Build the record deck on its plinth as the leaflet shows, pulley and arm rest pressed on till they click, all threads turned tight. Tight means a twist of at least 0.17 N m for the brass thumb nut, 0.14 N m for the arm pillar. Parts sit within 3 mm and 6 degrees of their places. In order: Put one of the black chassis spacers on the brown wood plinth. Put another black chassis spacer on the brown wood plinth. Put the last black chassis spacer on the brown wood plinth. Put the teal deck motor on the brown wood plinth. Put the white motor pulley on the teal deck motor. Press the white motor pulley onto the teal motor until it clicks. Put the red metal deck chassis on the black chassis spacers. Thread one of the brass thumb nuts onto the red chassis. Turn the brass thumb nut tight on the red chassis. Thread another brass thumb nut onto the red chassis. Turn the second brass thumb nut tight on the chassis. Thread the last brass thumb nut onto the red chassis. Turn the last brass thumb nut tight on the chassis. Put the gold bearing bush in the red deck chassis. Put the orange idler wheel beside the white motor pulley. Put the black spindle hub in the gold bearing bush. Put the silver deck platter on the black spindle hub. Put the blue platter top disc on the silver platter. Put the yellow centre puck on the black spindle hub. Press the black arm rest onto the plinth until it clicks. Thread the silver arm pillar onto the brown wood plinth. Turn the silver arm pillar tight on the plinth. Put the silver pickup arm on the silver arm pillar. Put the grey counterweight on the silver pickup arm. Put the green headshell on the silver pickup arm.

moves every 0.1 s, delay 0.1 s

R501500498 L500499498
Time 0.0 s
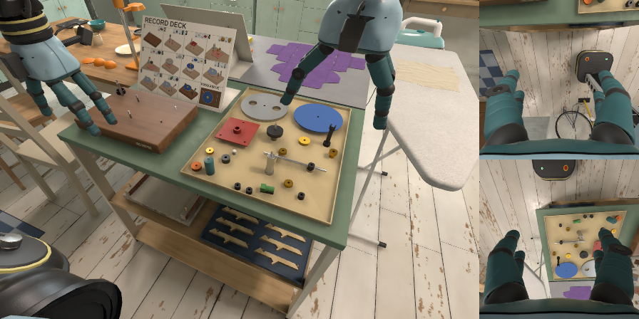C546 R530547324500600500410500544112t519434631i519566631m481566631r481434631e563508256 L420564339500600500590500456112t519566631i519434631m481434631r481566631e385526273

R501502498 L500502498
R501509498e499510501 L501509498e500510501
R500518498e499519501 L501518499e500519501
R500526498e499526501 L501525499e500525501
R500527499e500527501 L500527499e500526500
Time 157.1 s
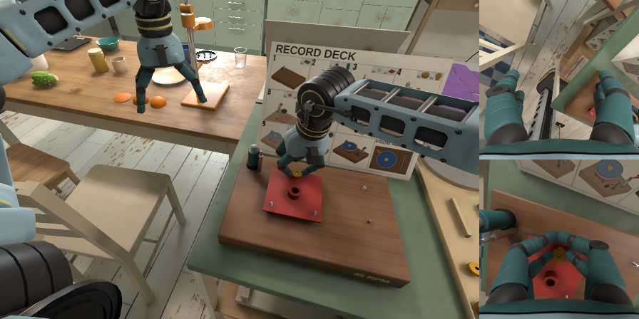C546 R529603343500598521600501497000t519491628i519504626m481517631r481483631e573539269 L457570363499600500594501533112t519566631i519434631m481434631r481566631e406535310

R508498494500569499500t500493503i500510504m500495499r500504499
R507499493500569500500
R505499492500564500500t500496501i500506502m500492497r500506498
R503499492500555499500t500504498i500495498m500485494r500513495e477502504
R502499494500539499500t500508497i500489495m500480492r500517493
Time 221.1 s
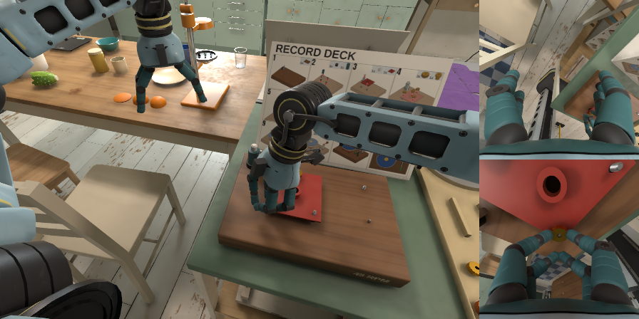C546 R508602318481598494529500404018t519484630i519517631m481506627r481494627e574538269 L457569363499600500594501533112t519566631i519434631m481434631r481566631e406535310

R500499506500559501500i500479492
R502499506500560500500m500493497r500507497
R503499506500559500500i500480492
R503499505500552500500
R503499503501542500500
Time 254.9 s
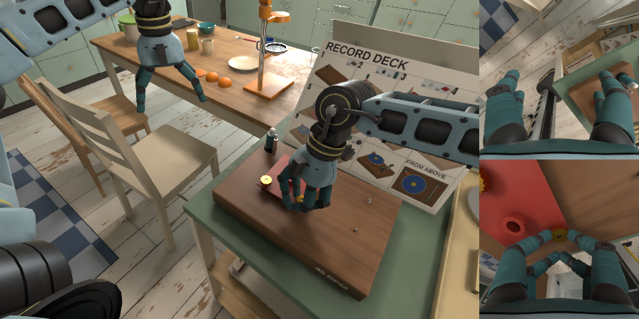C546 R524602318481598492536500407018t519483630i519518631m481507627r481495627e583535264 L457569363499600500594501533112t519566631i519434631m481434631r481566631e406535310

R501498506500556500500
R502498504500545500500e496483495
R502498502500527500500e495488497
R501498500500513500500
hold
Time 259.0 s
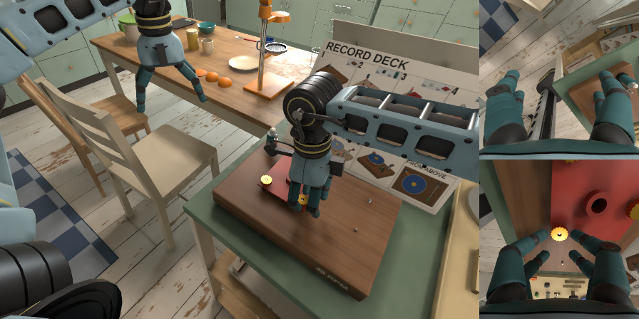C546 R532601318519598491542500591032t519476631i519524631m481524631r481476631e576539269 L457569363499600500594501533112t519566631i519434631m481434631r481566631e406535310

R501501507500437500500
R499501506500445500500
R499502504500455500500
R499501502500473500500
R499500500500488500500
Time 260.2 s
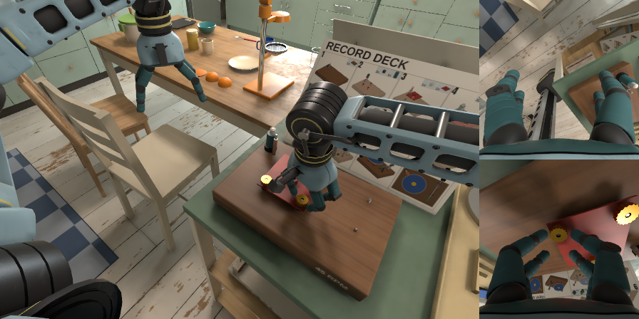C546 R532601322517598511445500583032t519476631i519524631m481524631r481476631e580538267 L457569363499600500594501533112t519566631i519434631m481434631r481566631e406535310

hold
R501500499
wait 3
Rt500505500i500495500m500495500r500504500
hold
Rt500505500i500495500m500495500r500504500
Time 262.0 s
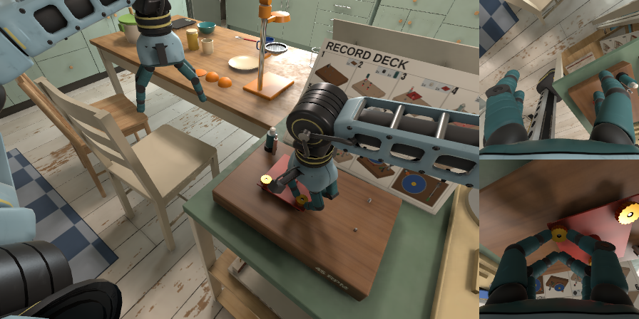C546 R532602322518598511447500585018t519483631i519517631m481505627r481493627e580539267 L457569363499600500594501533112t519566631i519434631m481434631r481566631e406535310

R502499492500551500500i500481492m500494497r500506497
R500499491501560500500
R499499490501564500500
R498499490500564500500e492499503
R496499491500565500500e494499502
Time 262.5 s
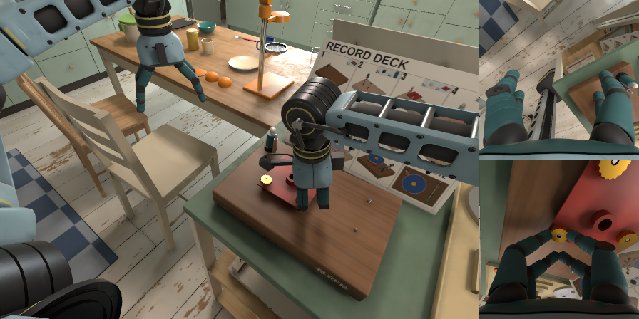C546 R533602319520598496521500598018t519483631i519517631m481505627r481493627e577539268 L457569363499600500594501533112t519566631i519434631m481434631r481566631e406535310

R495499492500565500500t500512496i500482493r500505498
R494499493500565500500
R493499495500565500500
R492499497500565500500t500511496m500495498
R492499498500565500500r500505498
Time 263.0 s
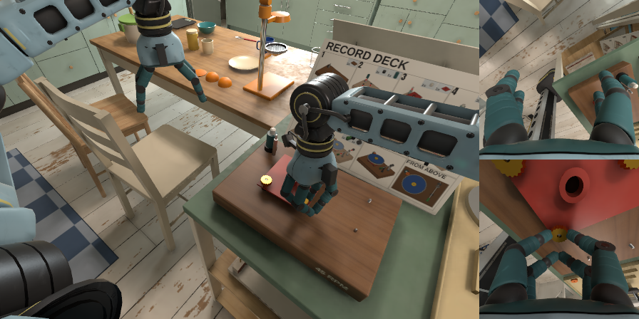C546 R530602316507598480594500533018t519484631i519517631m481505627r481493627e576540269 L457569363499600500594501533112t519566631i519434631m481434631r481566631e406535310

R492499500500564500500i500483493m500496498r500504498
R493499501500564500500t500510496
R493499503500565500500m500496498e512492492
R495499504501565500500e512488491
R496499505500565500500e510486491
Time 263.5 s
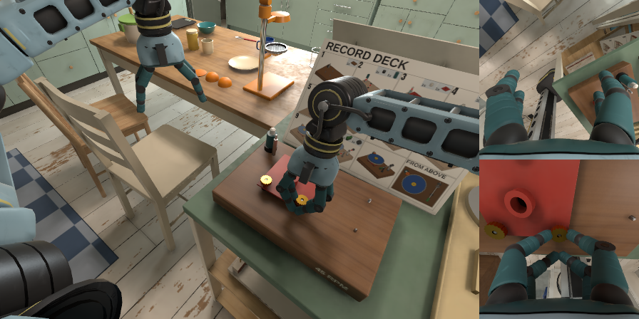C546 R526602316487598484577500437018t519483631i519517631m481505627r481493627e581539266 L457569363499600500594501533112t519566631i519434631m481434631r481566631e406535310

R497499506500565500500t500511496m500495498r500505498
R499499507500565500500t500512496i499482493
R500499506500560500500m500494497r500506497
R501499505500551500500i499482492
R502499503500536501500
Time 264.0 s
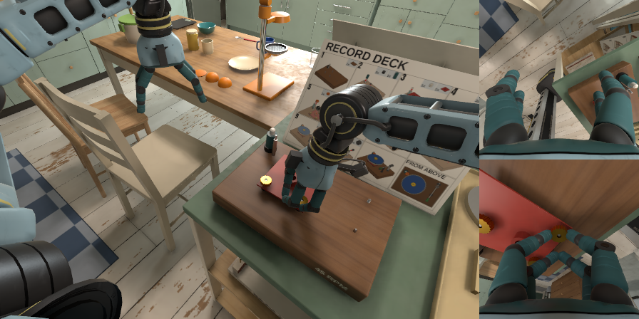C546 R524602320480598503487500401018t518483631i519517631m481505627r481493627e584531262 L457570363499600500594501533112t519566631i519434631m481434631r481566631e406535310

R501499501500520501500
Ri499483493r500505498
hold
R500499498
hold
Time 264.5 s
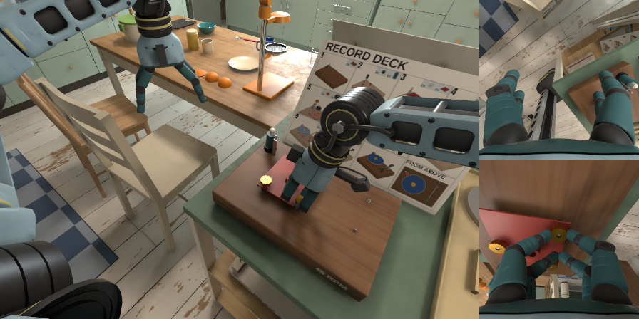C546 R524602322481598509456499410018t518483631i519517631m481505627r481493627e584528261 L457570363499600500594501533112t519566631i519434631m481434631r481566631e406535310

Rt500506498i499491497m500497499r500503499
Rt500501500i500501500m500501500r500501500
Rt500498500i500502500m500502500r500498500
Rt500496500i500504500m500504500r500496500
Rt500494500i500507500m500511502r500490502
Rt500494500i500505500m500513503r500488503
Rt500498500m500512503r500489503
Rm500508502
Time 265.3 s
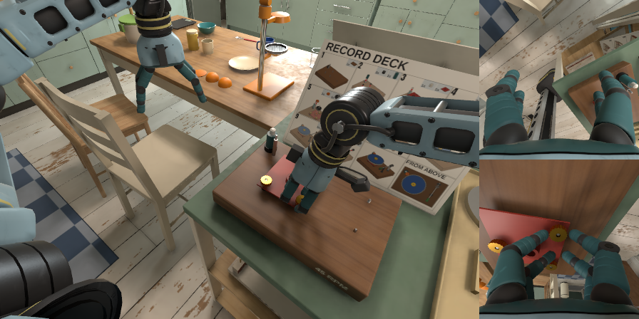C546 R524602322481598509456499410029t518477631i519522631m481512628r481487629e584528261 L457570363499600500594501533112t519566631i519434631m481434631r481566631e406535310

R500499498501492500500m500505501r500495501
R500498496501479500500
R499498494500463500500m500502500
R500497492500450499500
R501498491500441500500
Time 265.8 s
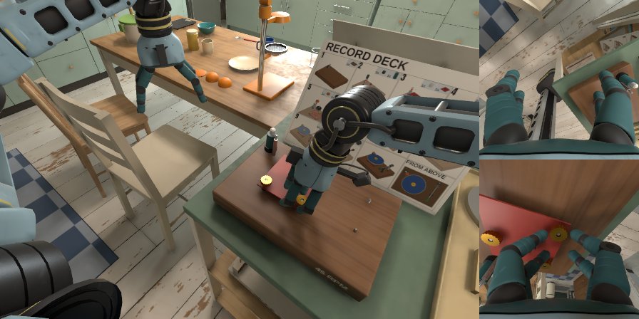C546 R524602321480598505477500403032t518476631i519524631m481523631r481477631e585531262 L457570363499600500594501533112t519566631i519434631m481434631r481566631e406535310

R502498491500436500500
R503499491500435500500e489512509
R504500491500435500500
R506500492500435500500
R507500494500435500500
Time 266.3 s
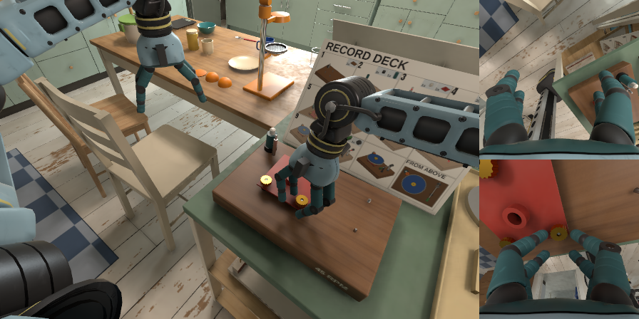C546 R525601317485598486568500427032t518476631i519524631m481524631r481476631e582537266 L457569363499600500594501533112t519566631i519434631m481434631r481566631e406535310

R508500496500435500500
R508499497500436500500
R508499499500436500500
R509500500500435500500
R508500502500435500500e493496502
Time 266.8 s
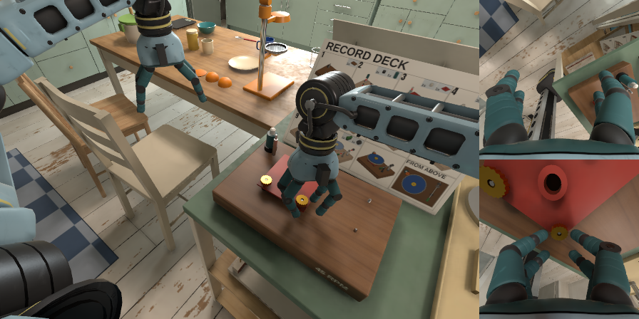C546 R529601316504598480598500520032t518476631i519524631m481524631r481476631e577540269 L457569363499600500594501533112t519566631i519434631m481434631r481566631e406535310

R507499504500435500500e497496500
R506499505500435500500e499497500
R504499506500435500500e503500499
R503500507500436500500e506499497
R501501507500436500500e508498496
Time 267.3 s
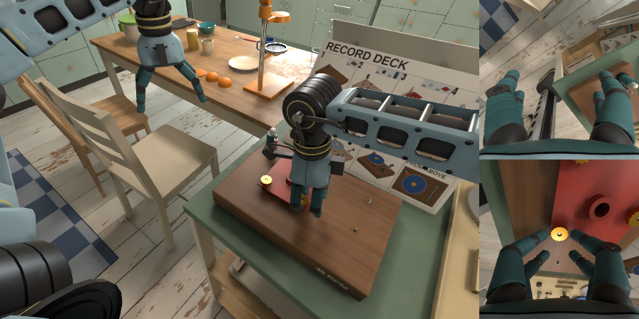C546 R532601318520598493533500595032t518476631i519524631m481524631r481476631e576539269 L457569363499600500594501533112t519566631i519434631m481434631r481566631e406535310

R500501506500440500500e509500496
R499501505500449500500
R499501503500464500500
R499501501500481500500
hold
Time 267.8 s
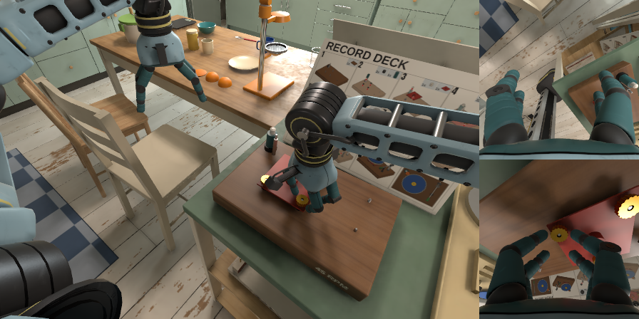C546 R532602322518598510449500586032t518476631i519524631m481524631r481476631e580539267 L457569363499600500594501533112t519566631i519434631m481434631r481566631e406535310

hold
hold
Rt500505500i500495500m500496500r500505500
hold
Rt500505500i500495500m500496500r500505500
Rt500505500i500495500m500496500r500505500
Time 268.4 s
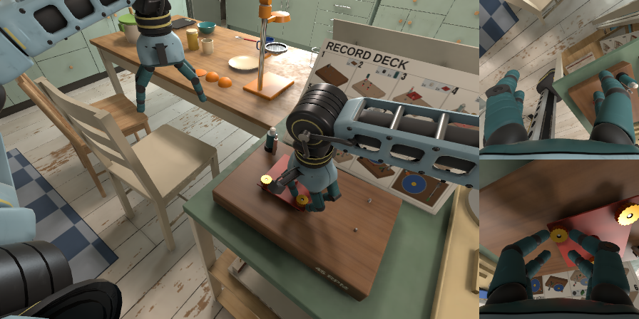C546 R532602322517598511444500583027t518479631i519522631m481522631r481478631e581539267 L457569363499600500594501533112t519566631i519434631m481434631r481566631e406535310

Rt500501500i500495500m500496500r500505500
Ri500501500m500496500
Rt500504499i500496499r500503499
Rt500510497i500488496m500491497r500509496
Rt500514495i500481493m500485494r500516493
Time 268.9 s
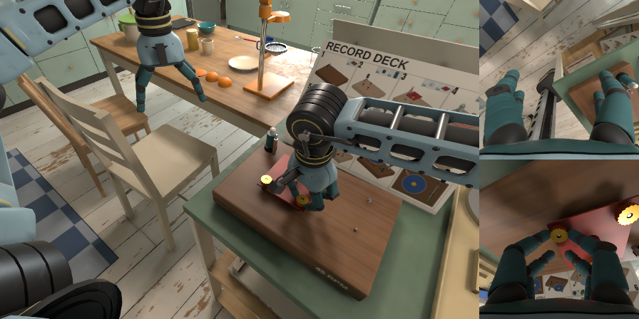C546 R532602322517598511445500583022t518481632i519520631m481516631r481485631e581539267 L457569363499600500594501533112t519566631i519434631m481434631r481566631e406535310

Rt500515494i500479491m500485493r500516493
R500499498500502500500i500479491m500489495
R501499497500513500500i500480492m500493497r500507497
R502499495500528500500t500513496i500481493r500506498
R502499493500544500500t500512496i500482493m500494498r500505498
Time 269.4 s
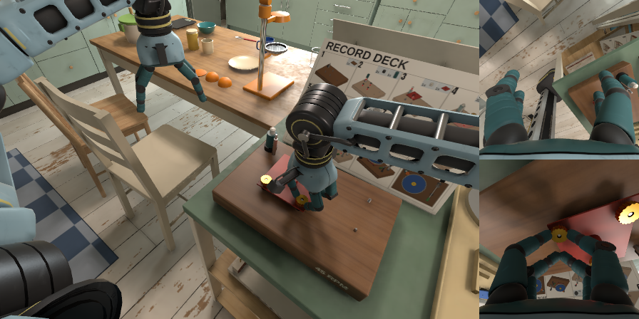C546 R532602322518598510449500586018t518483631i519518631m481507627r481495627e580539267 L457569363499600500594501533112t519566631i519434631m481434631r481566631e406535310

R501499491500556500500m500495498
R500499491500562500500t500511496i500483494m500496498r500504498
R499499490501565500500t500510497i500485495m500497499r500503499
R497499491501565500500t500509497i500486495m500498499r500502499
R496499491500565500500r500501499
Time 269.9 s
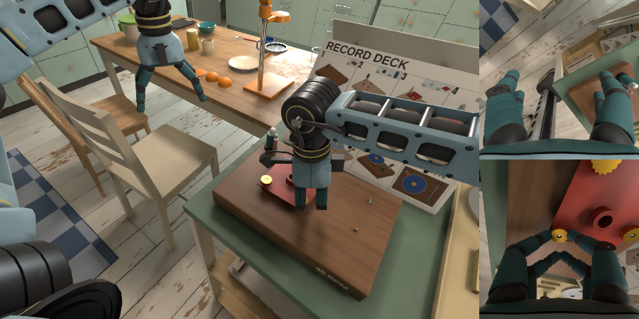C546 R532602318520598493530500595018t518483631i519518631m481508628r481495627e576540269 L457569363499600500594501533112t519566631i519434631m481434631r481566631e406535310

R495499493500565500500t501508497i500487495m500499499e498500501
R494499494500565500500i500488496r500500499
R493499495500565500500m500500499r500500501
R492499497500564500500i500486495m500498499r500501499
R492499499500564500500t500509497i500485494m500497499r500503499
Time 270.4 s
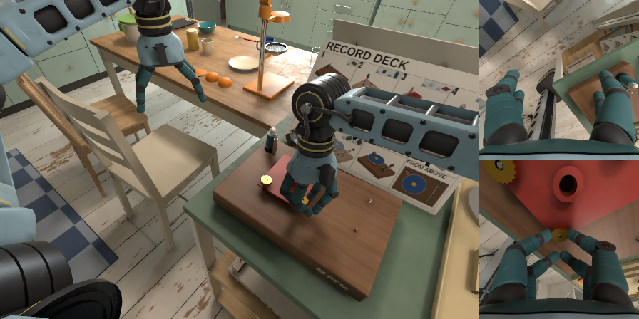C546 R529602315505598480597500523019t519483631i519518631m481508628r481494627e577540269 L457569363499600500594501533112t519566631i519434631m481434631r481566631e406535310

R493499500500565500500t500510497i500484494r500504498
R493499502500565500500m500497499
R494499503500565500500e511492493
R495499505500565500500i500485495r500503499e510488492
R497499505500565500500t500509497i500486495m500498499r500502499e509485491
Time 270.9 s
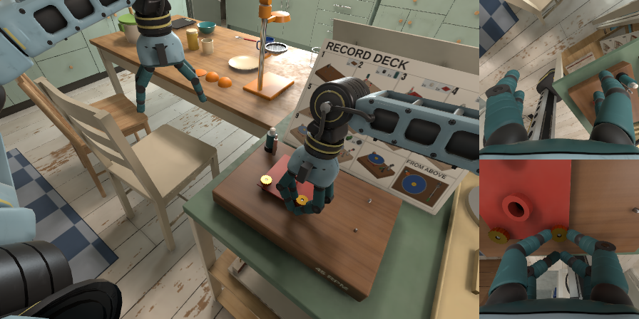C546 R525602317485598485570500429018t519483631i519518631m481508628r481494627e582539266 L457569363499600500594501533112t519566631i519434631m481434631r481566631e406535310

R498499506500565500500
R500499506500563500500i500487496m500499500r500501500
R501499505500556500500t500509497i500488496
R502499503500545500500
R501499501500528500500m500499500
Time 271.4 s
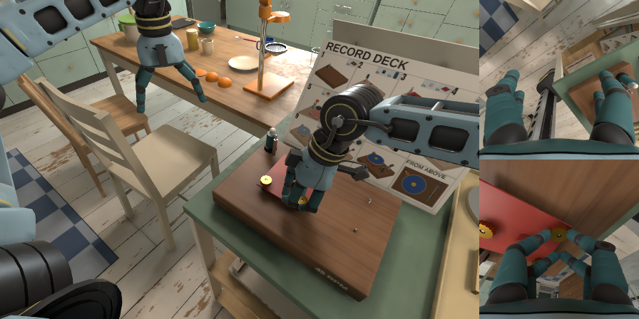C546 R524602321480598504479500402018t519483631i519517631m481508628r481494628e585531262 L457569363499600500594501533112t519566631i519434631m481434631r481566631e406535310

Rt500509497i500489496r500501500
Rt500508497m500500499
R500499498r500500499
Ri500490497m500501500
Rt500506498i500492498m500499500r500500499
Rt500502499i500497499m500499500r500500501
Rt500499500i500501500m500501500r500499501
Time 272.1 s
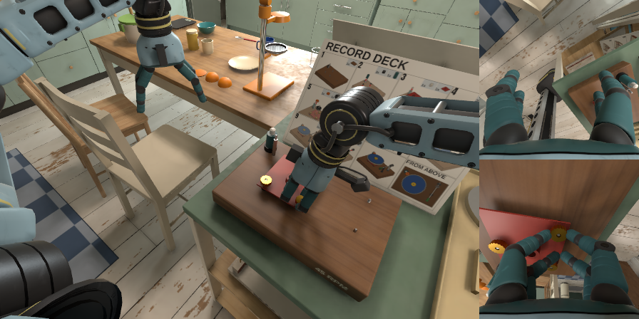C546 R524602322482598509456500410020t518481631i519517631m481509628r481493628e584529261 L457569363499600500594501533112t519566631i519434631m481434631r481566631e406535310

Rt500497500i500503500m500503500r500497501
Rt500496500i500505500m500506501r500495501
Rt500494500i500507500m500510502r500487502
Rt500497500i500504500m500511503r500487502
Rm500509502r500489502
Rm500506501
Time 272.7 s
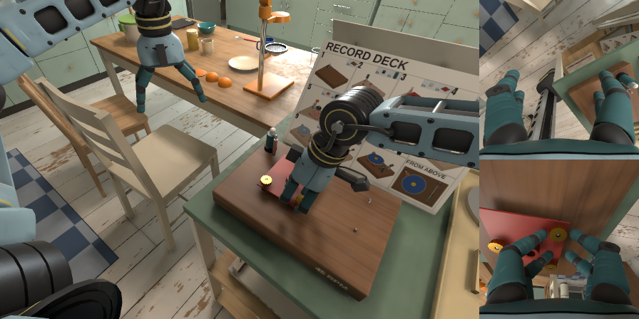C546 R524602322482598509456500410032t518475632i519524631m481519630r481481630e584529261 L457569363499600500594501533112t519566631i519434631m481434631r481566631e406535310

hold
R501499498501498500500r500498500
R500499497501486500500
R499498495500472500500
R499497493500456500500
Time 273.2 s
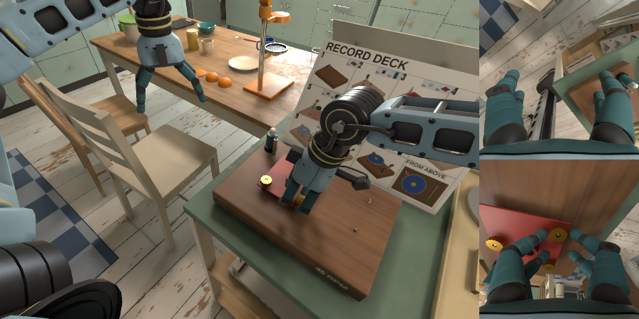C546 R524602321481598508465500406032t518476632i519524631m481523631r481477631e585529261 L457569363499600500594501533112t519566631i519434631m481434631r481566631e406535310

R500498491500444500500
R502498491500438500500
R503499491500436500500
R504499491500435501500e487512511
R505500492500435501500e486507509
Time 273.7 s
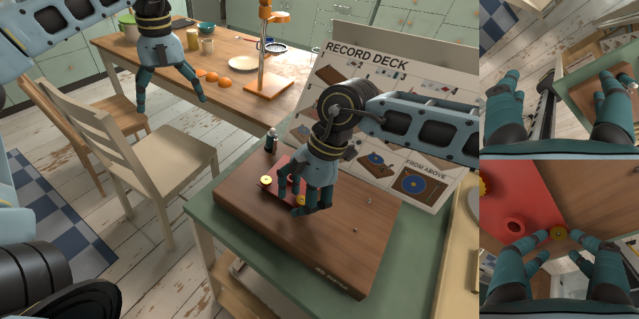C546 R525601318483598489552500414032t518476632i519524631m481523631r481476631e584537264 L457569363499600500594501533112t519566631i519434631m481434631r481566631e406535310

R507500493500435500500e485506509
R508499495500435500500
R508499497500435500500
R508500498500435500500
R508500500501435500500
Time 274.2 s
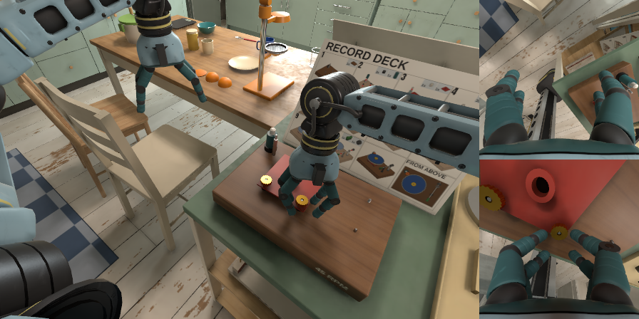C546 R528601315500598479600500500032t518476632i519524631m481523631r481476631e578540268 L457569363499600500594501533112t519566631i519434631m481434631r481566631e406535310

R508499501501435500500
R508499503500436500500
R507499504500436500500
R505500505500436500500
R504500506500435500500e503495498
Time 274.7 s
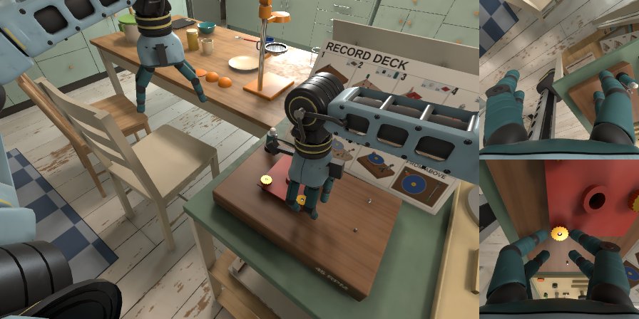C546 R532601317517598489552500586032t518476632i519524631m481523631r481476631e576540269 L457569363499600500594501533112t519566631i519434631m481434631r481566631e406535310

R502500507500435500500
R500501507500437500500
R499502506501444500500
R499502504501455500500
R499501502500473500500
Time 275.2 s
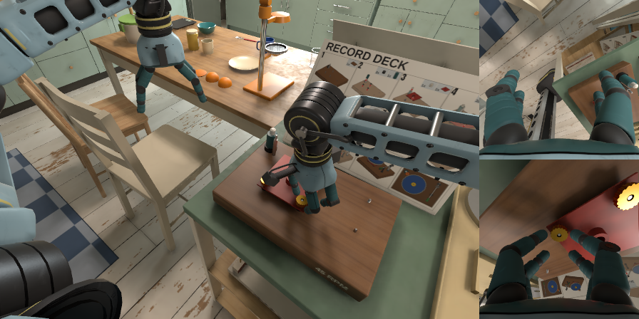C546 R532602321519598509459500591032t518476632i519524631m481523631r481476631e579539267 L457569363499600500594501533112t519566631i519434631m481434631r481566631e406535310

R500500500500488500500
hold
hold
hold
Rt500506499i500494499m500496500r500505500
hold
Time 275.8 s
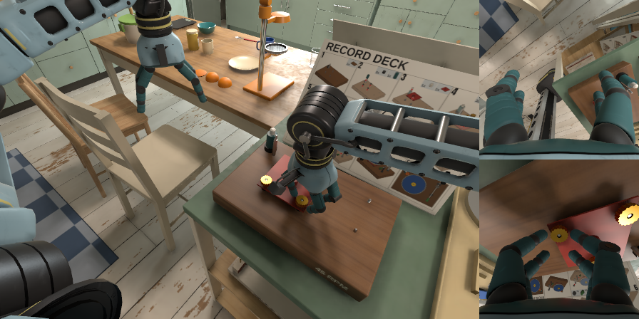C546 R532602322517598512444500583032t518476632i519524631m481523631r481476631e581540267 L457569363499600500594501533112t519566631i519434631m481434631r481566631e406535310

Rt500506500i500494500m500496500
Rt500505500i500498500m500496500r500505500
Rt500499500i500501500m500496500r500505500
Rm500496500
Rt500505499i500492498m500496499r500505499
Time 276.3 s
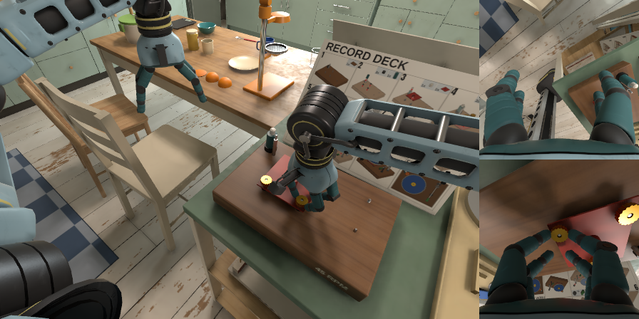C546 R532602322517598512444500583024t518481631i519521631m481517631r481484631e581540267 L457569363499600500594501533112t519566631i519434631m481434631r481566631e406535310

Rt500514495i500480493m500485494r500515493
Rt500521491i500470486m500475487r500525486
Rt500521490i500469484m500477487r500523486
R500499498500502500500t500519492i500471486m500485492r500514492
R501499497500514500500t500517493i500473487m500487493r500512493
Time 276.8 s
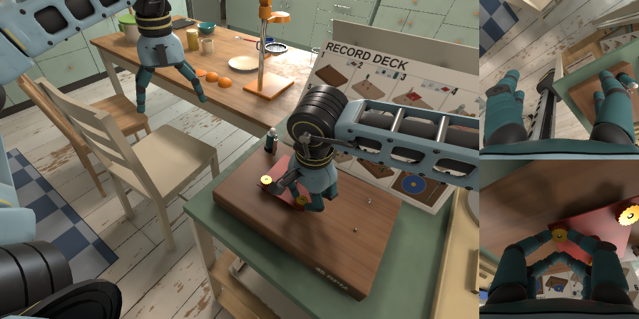C546 R532602322517598512444500583019t519483630i519518631m481506627r481495626e581540267 L457569363499600500594501533112t519566631i519434631m481434631r481566631e406535310

R502499496500528500500t500515495i500477490m500491496r500509496
R502499493500545500500t500509497i500485495m500499500r500501500
R502499491500557500500t500510497i500483494m500497499r500503499
R500499490500563500500t500512496i500482493m500495498r500505498
R499499490500565500500t500512495i500480491m500493496r500507496
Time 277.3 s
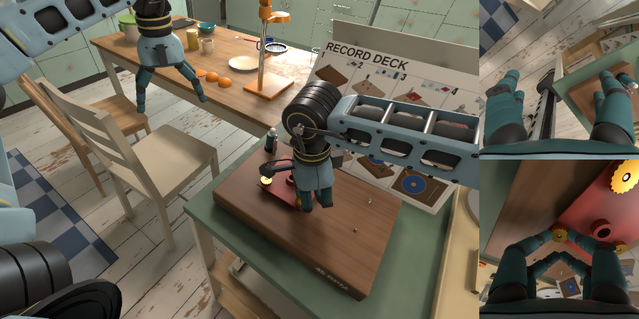C546 R533602320520598500501500600019t518484631i519518631m481507627r481494627e578540268 L457570363499600500594501533112t519566631i519434631m481434631r481566631e406535310

R497499491500565500500t500513495i500479491m500492496r500508496
R496499491500565500500e496502502
R494499492500565500500e498500501
R493499494500566500500
R492499496500566500500
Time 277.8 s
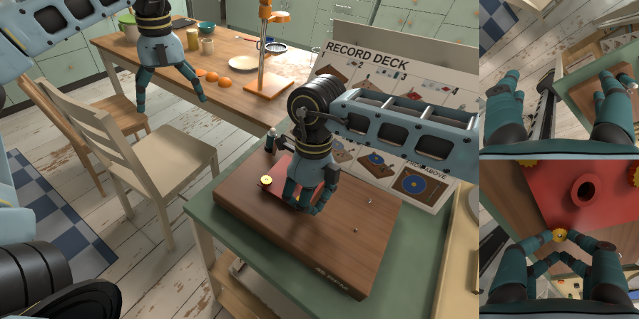C546 R530602316510598482586500550018t518484630i519518631m481507627r481495627e576541269 L457569363499600500594501533112t519566631i519434631m481434631r481566631e406535310

R492499497500566500500
R492499499500565500500t500512496i500480492m500493497r500506497
R492499500500565500500
R493499502500565500500e512492492
R494499503500564500500
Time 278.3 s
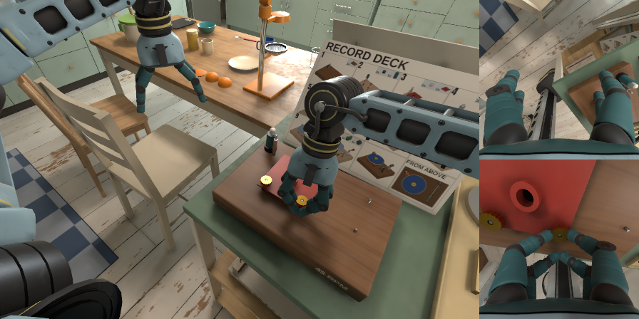C546 R526602316490598482587500451018t518484631i519518631m481507627r481495627e580541267 L457569363499600500594501533112t519566631i519434631m481434631r481566631e406535310

R496499504500557500500t501511495i500482492m500495497r500505497
R497499503500546501500t501511496i500483493r500505498
R499499501500528501500m500496498r500504498
R500499500500513500500i500482493m500495498r500505498
Rt500512495m500494497r500506497
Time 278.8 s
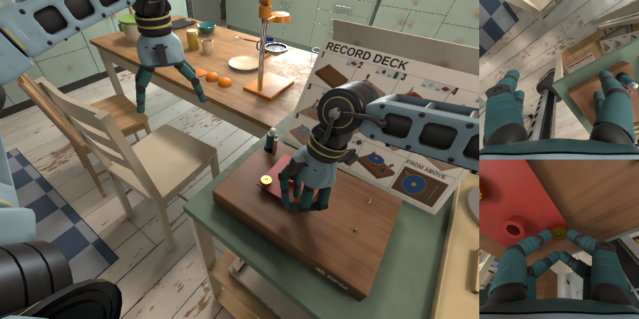C546 R524602318480598493534500406018t518483631i519517631m481507627r481494627e584537264 L457569363499600500594501533112t519566631i519434631m481434631r481566631e406535310

hold
hold
R501499499500508500500
R500499500500517500500t501513495i499481492m500493497r500507497
R500499502500527500500
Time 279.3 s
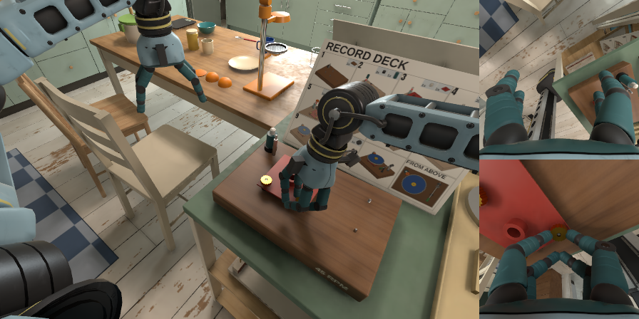C546 R524602318480598494527500404018t518483631i519517631m481507627r481495627e584537264 L457569363499600500594501533112t519566631i519434631m481434631r481566631e406535310

R501499503500532500500i499481492
R501499502500531500500i499481492m500492496r500507496
R501499501500526500500i499481492
R501499500500517500500i499481492m500493496
hold
